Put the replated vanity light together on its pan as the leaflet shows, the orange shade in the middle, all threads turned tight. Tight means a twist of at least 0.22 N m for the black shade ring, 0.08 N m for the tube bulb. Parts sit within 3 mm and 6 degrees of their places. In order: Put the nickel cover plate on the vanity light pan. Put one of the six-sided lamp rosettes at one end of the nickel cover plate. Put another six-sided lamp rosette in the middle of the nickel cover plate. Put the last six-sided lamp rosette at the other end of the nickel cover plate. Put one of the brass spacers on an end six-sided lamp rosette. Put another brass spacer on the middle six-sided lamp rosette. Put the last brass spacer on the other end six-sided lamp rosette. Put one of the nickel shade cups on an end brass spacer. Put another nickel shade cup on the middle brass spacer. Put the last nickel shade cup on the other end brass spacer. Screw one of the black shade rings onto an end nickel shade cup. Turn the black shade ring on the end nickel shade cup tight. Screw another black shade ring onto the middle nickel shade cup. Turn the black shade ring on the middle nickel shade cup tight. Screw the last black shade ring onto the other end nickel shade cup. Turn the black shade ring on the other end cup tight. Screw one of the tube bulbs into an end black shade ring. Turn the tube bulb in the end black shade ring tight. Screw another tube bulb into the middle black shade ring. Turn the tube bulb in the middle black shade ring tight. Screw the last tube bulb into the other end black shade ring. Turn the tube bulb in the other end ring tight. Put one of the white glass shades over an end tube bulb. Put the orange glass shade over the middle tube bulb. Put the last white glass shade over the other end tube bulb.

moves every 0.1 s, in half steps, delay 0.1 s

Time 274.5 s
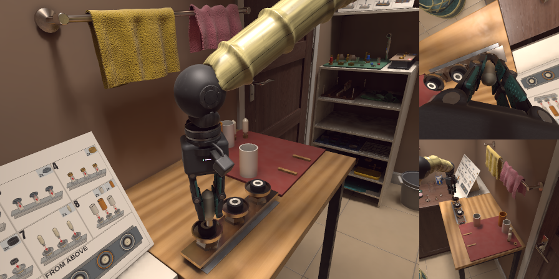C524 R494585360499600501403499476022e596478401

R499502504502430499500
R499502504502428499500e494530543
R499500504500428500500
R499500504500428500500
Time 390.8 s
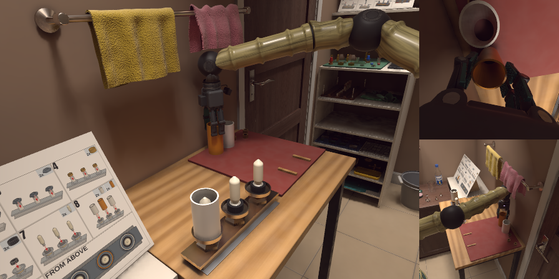C524 R499593483500600500535500406056e617516463

R504428459e511462488
R506426429e514452483
R507438410e515452481
R510454401
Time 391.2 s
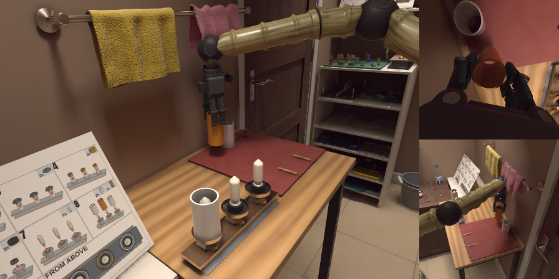C524 R500578473499600501535501406056e620509461

R510464395
R510466393
R510466393e506464477
R510466393e503468476
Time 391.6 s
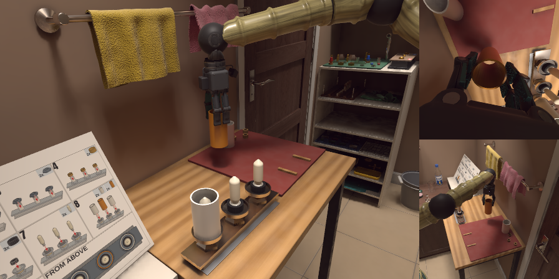C524 R503570450500600501535501406056e622498455

R510466395e500466473
R510468393e499464469
R510466393e497464468
R510466393e495466464
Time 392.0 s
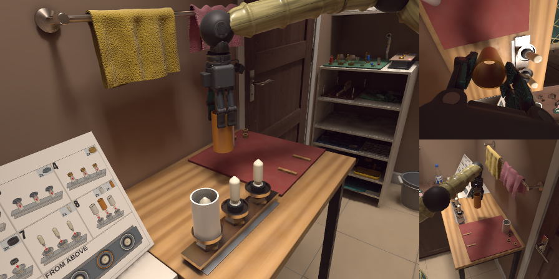C524 R505563426500600501535501406056e623490449

R508468395e493468462
R508466393e492468461
R510466393e492468459
R511468397e491470457
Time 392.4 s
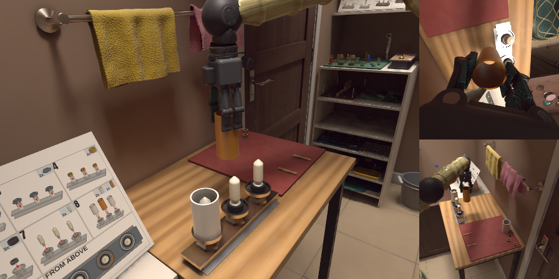C524 R507556403500600501534501406056e621483441

R509476403e490474459
R506486417e488480466
R504506444
R503524474
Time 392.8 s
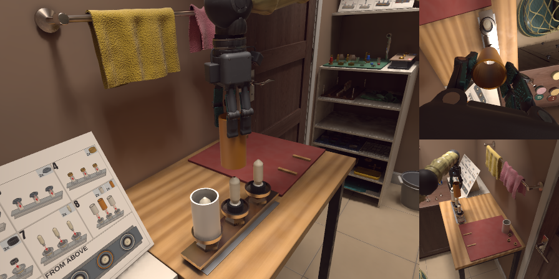C524 R509552383500600501535501406056e619477431

R502520493
hold
hold
hold
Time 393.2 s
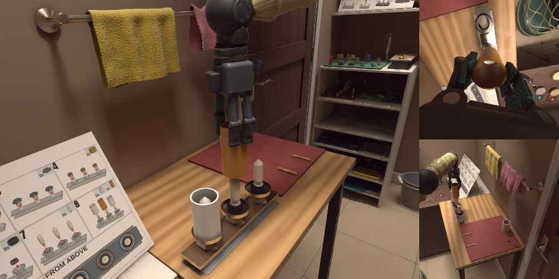C524 R510556381500600500535500406056e617477430

hold
hold
R499498498
hold
hold
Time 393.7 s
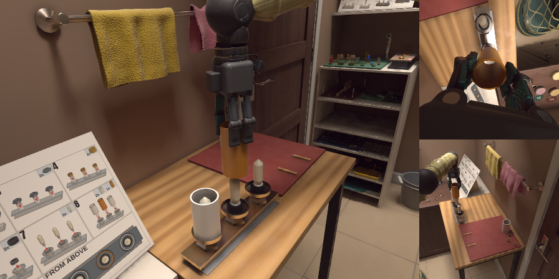C524 R509555381500600500535500406056e617477430

hold
hold
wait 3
R498520499
R496542499
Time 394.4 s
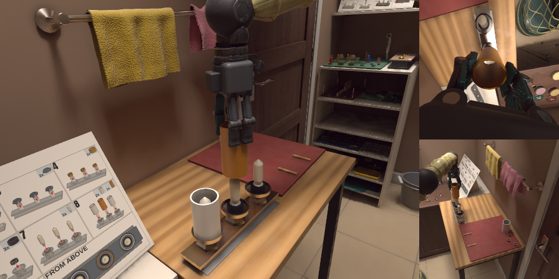C524 R509556381500600500535500406056e617477430

R496556499e486518508
R498558499e486520510
R499558498e486518508
R502558499e485516507
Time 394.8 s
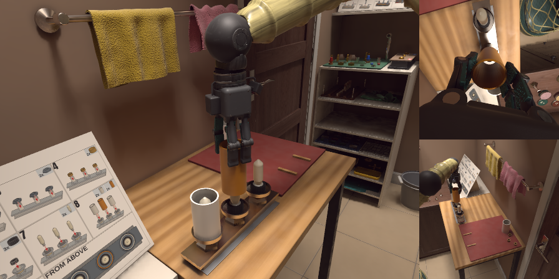C524 R509569381500600500535500406056e614480432

R500548500e489514505
R500536500
R501522498
R501514498
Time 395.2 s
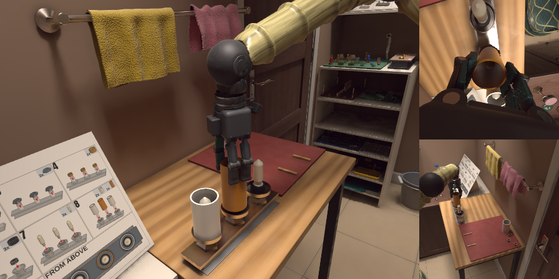C524 R509579381500600500534500406056e611484433

R500510500
R500510500
R500506500
hold
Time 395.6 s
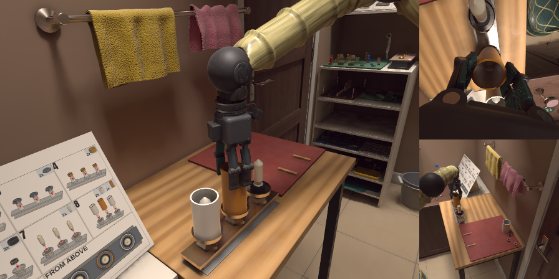C524 R509581381500600500535500406056e610484433

hold
R500500500500500500513
hold
hold
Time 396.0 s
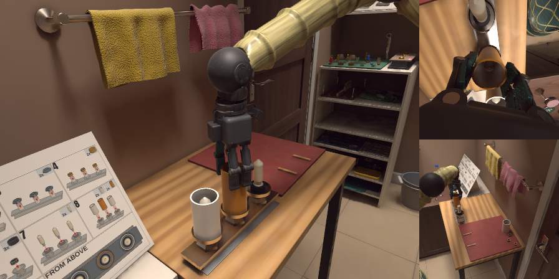C524 R509581381500600500535500406066e610484433

hold
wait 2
R500474500
R500442500e516484499
R501416502e525478499
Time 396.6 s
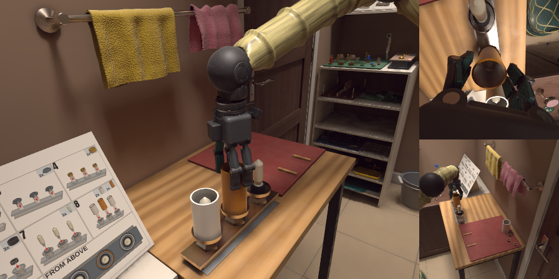C524 R509579381500600500535500406070e611484432

R502408514500504500500e529476498
R502428548500512500500e534484511
R504458582500518500500e535496525
R502490604500520500500e531506534
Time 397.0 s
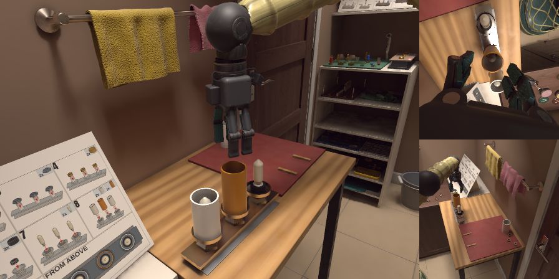C524 R509561386499600500531501405070e617479433

R503510608500522500500e526512538
R503518606500522500500e522516537
R503520606500522500500e521518534
R502522606502522499500e518520532
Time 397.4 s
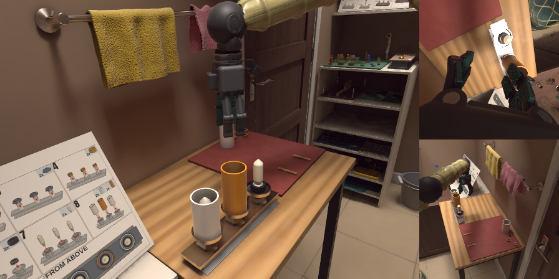C524 R509562409499600500515500401070e624481441

R502522606502522499500e516520531
R504520605500522500500e515520529
R504518605500522500500e512522528
R503520608502522499500e510524526
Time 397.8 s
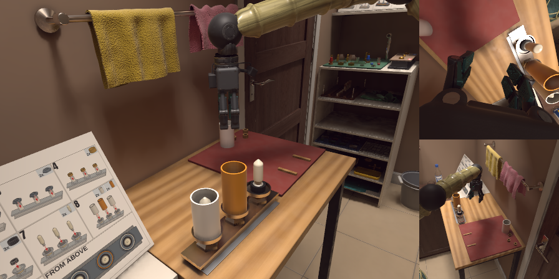C524 R510566433500600499498499400070e627486449

R502520606502522499500e506524525
R502522606502522499500e505524524
R502520606502522501500e502524522
R504520605502522501500e501528523
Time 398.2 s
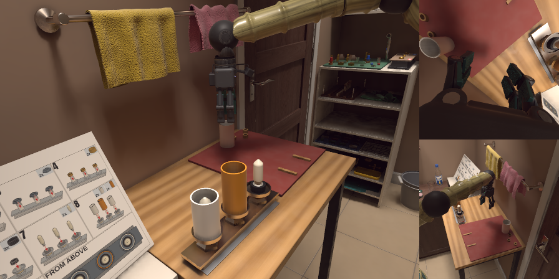C524 R510571457500600499481499402070e629492454

R504520605502522499500e496530520
R502520606502522499500e491532519
R502522604502522499500e489534518
R502528591502520501500
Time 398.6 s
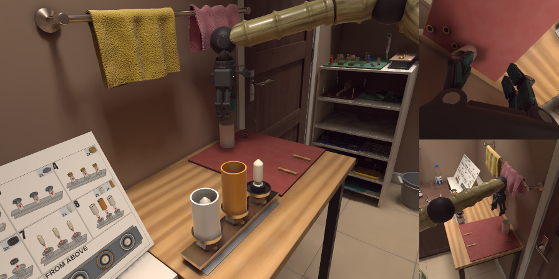C524 R511575480500600499464500407070e628499459

R503534572502516501503
R500536542502510499500
R498536515
R498522501
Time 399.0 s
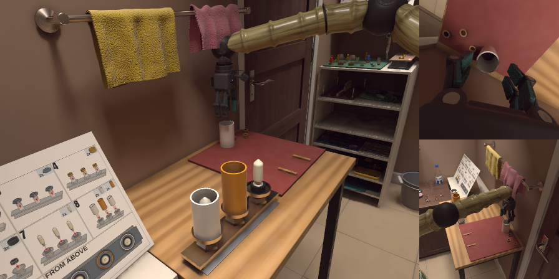C524 R512582497500600500453500412073e625506462

hold
hold
hold
hold
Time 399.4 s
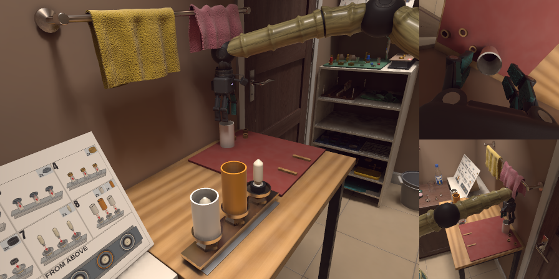C524 R511585497500600500453500412073e625507463

hold
hold
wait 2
R499518498
R500536500
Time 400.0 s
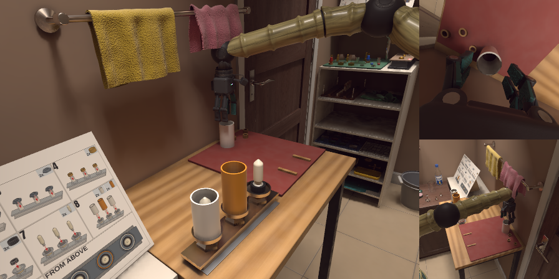C524 R511586497500600500453500412073e625507463

R500544500e500522513
R500542500e502522512
R499538498e498516507
R499528498e497510503
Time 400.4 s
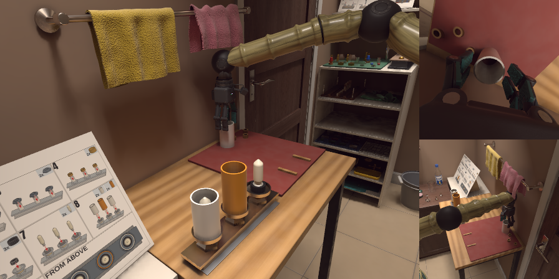C524 R511595497500600500453500412073e624510464

R499514498
hold
hold
R500498500500500500472
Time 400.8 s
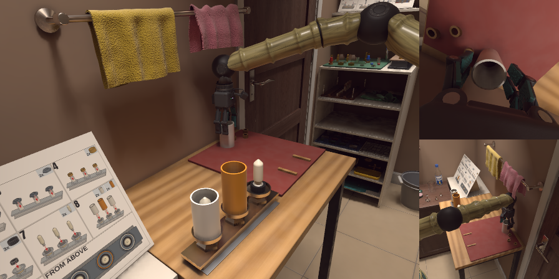C524 R511598497500600500453500412073e624512465

hold
hold
hold
R499500498
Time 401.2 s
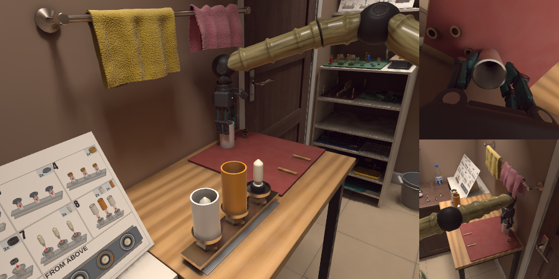C524 R511598497500600500453500412057e624512465

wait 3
R501474496
R502448487
R506430463
R508428435
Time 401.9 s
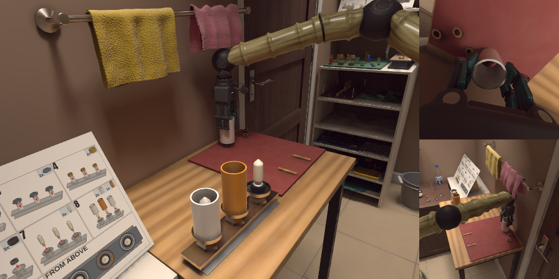C524 R512591495500600500453500412057e625509464

R510438416500500500500e528450483
R514452406
R516462401
R515466397
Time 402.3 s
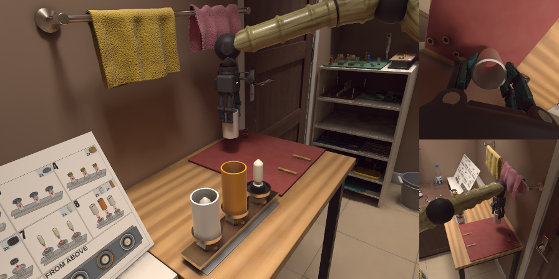C524 R514579477499600501453501412057e631498460

R515466395e518460478
R515466397
R516466399
R513466398
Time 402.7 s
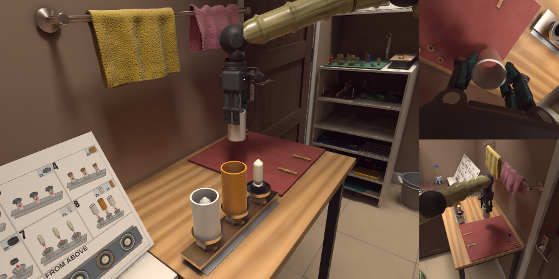C524 R518572454500600501453501412057e635487454

R513466396498500501500e510464472
R515466397e510468472
R516466401e507466467
R515466397e504466463
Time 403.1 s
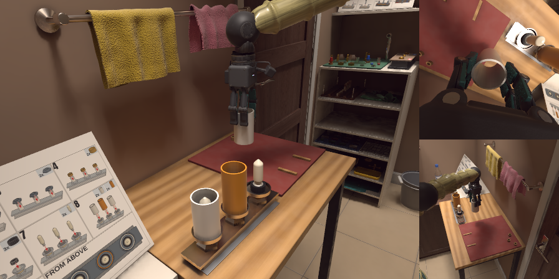C524 R522565432499600501453500412057e637479447

R513466396e501466462
R514468400e501468462
R512476409e498472465
R511488419
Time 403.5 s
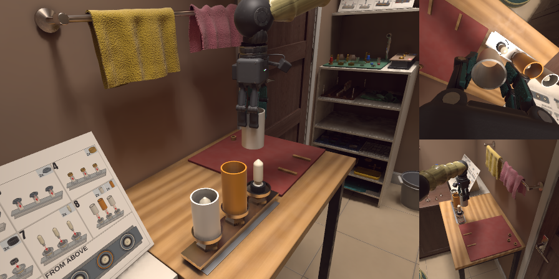C524 R525558410499600501453500412057e638471438

R505506448
R503520476
R502518493
hold
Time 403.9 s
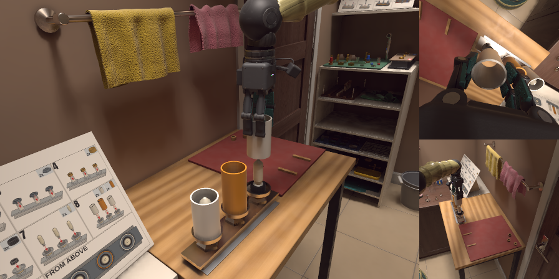C524 R526560400500600500453500412057e637468433

R499498498
hold
hold
hold
hold
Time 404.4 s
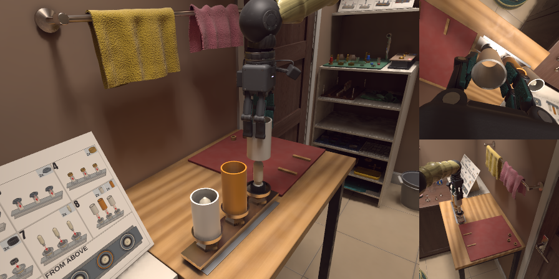C524 R526561400500600500453500412057e637468433

hold
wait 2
R498520501
R496542501501500498500
R496556501e475518507
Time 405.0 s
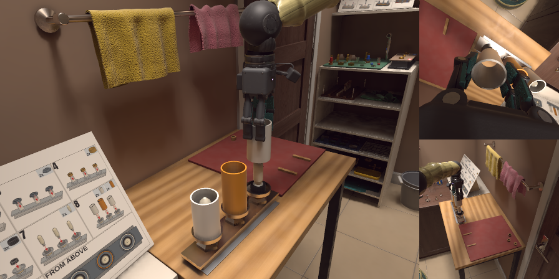C524 R526564400500600500453500412057e636468433

R498560499
R502560499
R501556498
R499546498
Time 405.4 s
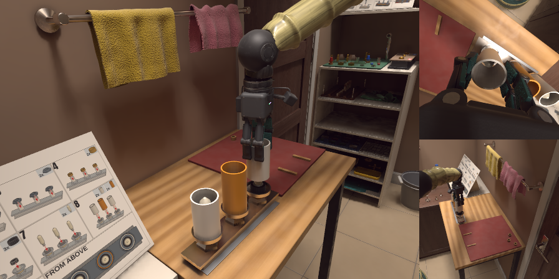C524 R526577400501600500453501412057e631471434

R500534500e488514508
R502522499
R502516499
R499512498
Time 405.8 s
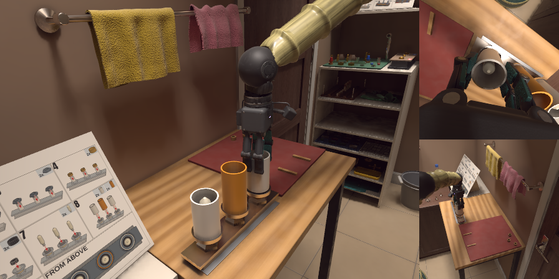C524 R526584400501600501453501412057e628474435

R499510498
R500506500
hold
hold
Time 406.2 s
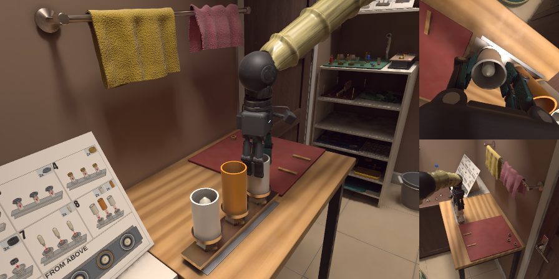C524 R526586400501600500453501412057e627475435

R500500500500500500513
hold
hold
hold
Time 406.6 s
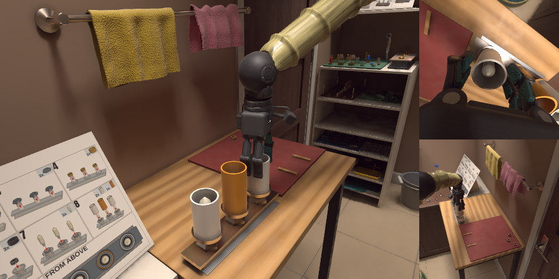C524 R526586400501600500453501412070e627475436

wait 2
R500480500
R500460500
R501448498
R505448494500500500514e521488500
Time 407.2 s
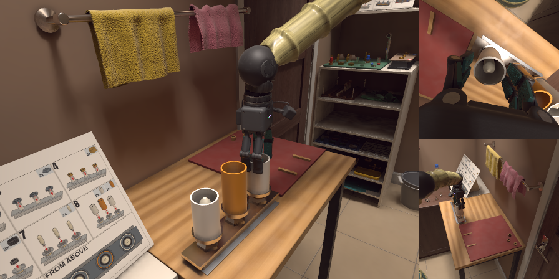C524 R526582400500600500453501412070e629473435

R516448489
R530448481499500498530
R541448471
R545448468500500500517
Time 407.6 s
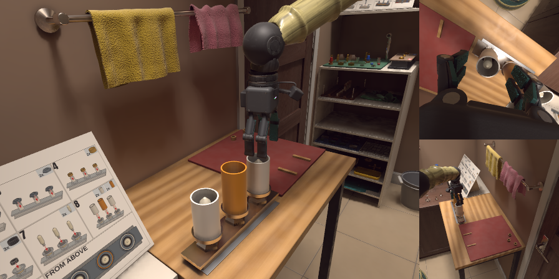C524 R529571398501600500453501412095e635469434

R537446476e543478496
R526446484e535486498
R514454490e522490496
R505464494
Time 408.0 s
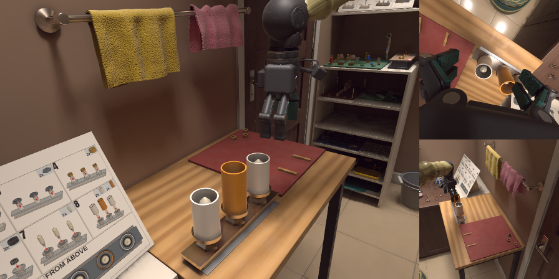C524 R537559392500600500453501412112e644464432

R501480498
hold
hold
hold
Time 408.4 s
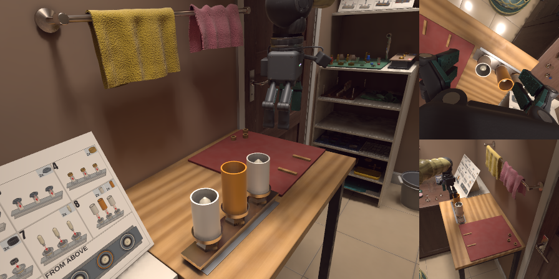C524 R538554392501600500453501412112e646462431

hold
hold
hold
hold
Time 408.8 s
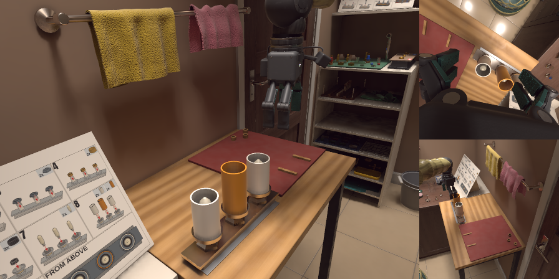C524 R538554392501600500453501412112e646462431

hold
hold
hold
hold
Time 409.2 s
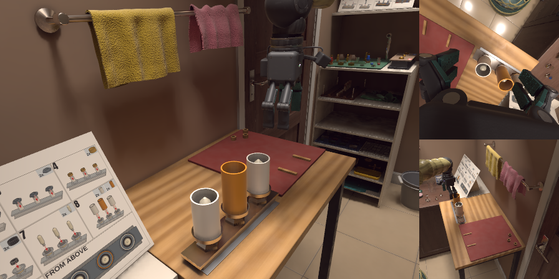C524 R538554392501600500453501412112e646462431

done
